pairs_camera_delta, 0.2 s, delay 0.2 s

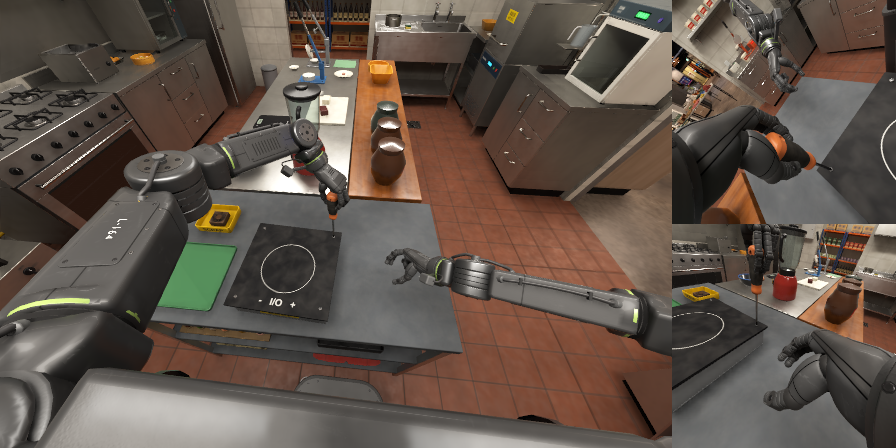R 153 127 601, -52 57 64, -11 -79 61, 44, tips 13 11 105, 20 68 105, 6 68 105, -8 34 55, -18 33 50. L -9 -59 646, 0 61 79, -90 -35 27, 25, tips 13 -19 104, 21 -56 105, 5 -57 105, -9 -36 47, -18 -35 43. Base. Head 6 51. Camera 723, 0 -62 -78

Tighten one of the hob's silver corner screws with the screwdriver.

R: position x=+0 y=+0 z=+0 rotation rx=+0.0 ry=-0.1 rz=+0.0 thumb thumb_x=+0 thumb_y=+0 thumb_z=+0 index index_x=+0 index_y=+0 index_z=+0 ring ring_x=+0 ring_y=+0 ring_z=-1 little little_x=+0 little_y=+0 little_z=+0 | L: position x=+1 y=+1 z=+0 rotation rx=-0.5 ry=+4.7 rz=+5.7 grip=-15 thumb thumb_x=+1 thumb_y=-20 thumb_z=-6 index index_x=-2 index_y=+9 index_z=-2 middle middle_x=+0 middle_y=+10 middle_z=-3 ring ring_x=+0 ring_y=+0 ring_z=+0 little little_x=+0 little_y=+0 little_z=+0 | base forward=+0 left=+0 turn_left=+0.0
